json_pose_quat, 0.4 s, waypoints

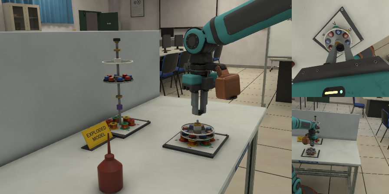R 465 -110 107, 0 -1 -100, -43 -90 0, 23. Camera 152 695 358, 53 -82 -23, -84 -54 -2
{"arm": {"position": [0.465, -0.110, 0.107], "rotation": [0.003, 0.975, -0.221, 0.001], "gripper": 0.023}}

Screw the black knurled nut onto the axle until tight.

{"arm": {"position": [0.464, -0.095, 0.101], "rotation": [-0.001, 0.981, -0.193, 0.002], "gripper": 0.017}}
